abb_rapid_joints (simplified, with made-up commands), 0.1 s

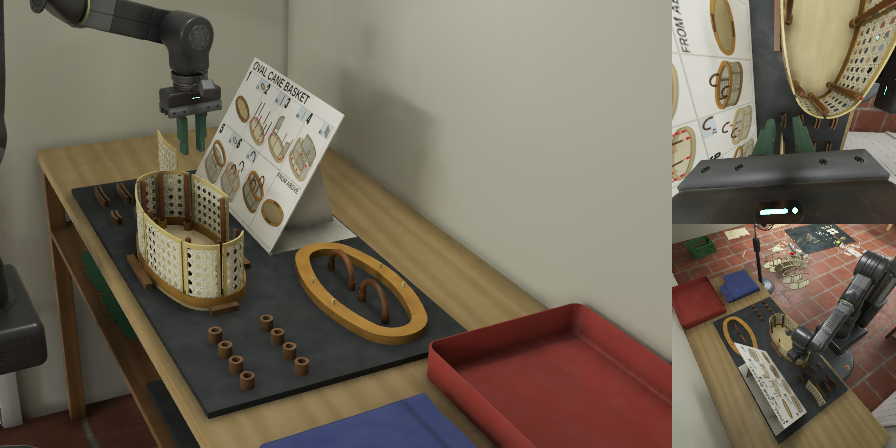R joints -16 24 84 0 71 100, 519 62 178, 0 0 -100, -99 -10 0, 24. Torso joints 372. Base. Camera -58 -1510 824, 45 78 -44, 87 -49 4
MoveAbsJ [-15.9,24.4,84.3,-0.2,71.1,100.0], v10, fine, tool0;
g_MoveTo 24.4;
Set_torso [371.7];
Set_base [0.0,0.0,0.0];

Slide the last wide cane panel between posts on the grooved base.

MoveAbsJ [-22.5,25.9,82.4,0.1,71.2,109.5], v400, fine, tool0;
Set_base [-0.1,0.1,0.0];
